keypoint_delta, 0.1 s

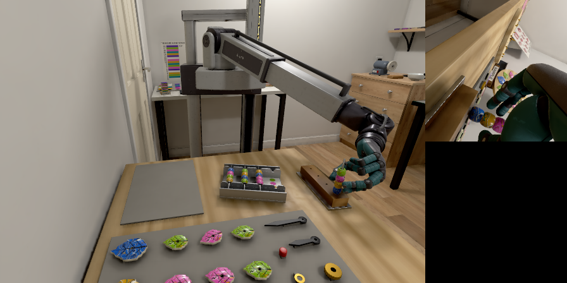R 304 308 452, -93 32 -20, 21 -1 -98, 28, tips 15 26 122, 24 69 123, 6 69 123, -9 32 78, -18 32 70. Camera 372, -1 40 92, 100 2 0

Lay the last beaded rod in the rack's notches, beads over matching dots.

R500499500501501496499501504t500502500i500497500m500499500r500499499l501500500
